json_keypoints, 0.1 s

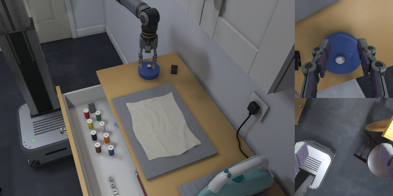R 488 -199 1021, 32 19 -93, 42 -91 -4, 106. L 452 552 950, 10 -5 -99, -40 -92 1, 44. Camera 1310 167 1739, -62 28 -74, 38 92 3
{"right": {"points": [449.1, -221.2, 1132.0, 461.2, -141.7, 1023.0, 514.0, -255.9, 1018.2]}, "left": {"points": [440.2, 557.8, 1069.6, 439.4, 522.3, 950.6, 465.0, 580.8, 950.1]}}

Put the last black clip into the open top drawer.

{"right": {"points": [449.2, -221.4, 1131.9, 461.3, -141.8, 1022.9, 514.0, -256.1, 1018.1]}, "left": {"points": [434.9, 615.4, 1069.0, 434.2, 581.3, 949.6, 459.7, 639.8, 949.8]}}
